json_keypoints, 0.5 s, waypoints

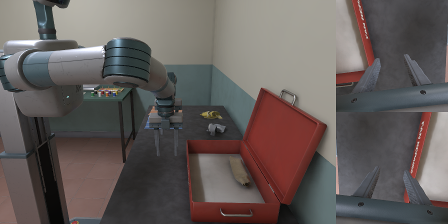R 536 -108 173, 2 2 -100, 100 0 2, 60. L 536 107 173, 2 -2 -100, -100 0 -2, 60. Base. Camera 582 -949 625, -5 95 -31, 100 5 -1
{"right": {"points": [533.8, -110.4, 293.1, 496.4, -108.4, 172.2, 576.6, -108.2, 174.0]}, "left": {"points": [532.8, 108.8, 292.6, 495.5, 106.6, 171.7, 575.6, 106.4, 173.6]}, "base": [0.0, 0.0, 0.000]}

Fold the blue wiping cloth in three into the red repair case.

{"right": {"points": [518.8, -109.8, 293.2, 478.6, -107.8, 173.2, 558.9, -107.6, 173.2]}, "left": {"points": [516.1, 108.1, 292.4, 476.2, 106.1, 172.4, 556.3, 105.9, 172.4]}, "base": [0.0, -0.1, 0.000]}
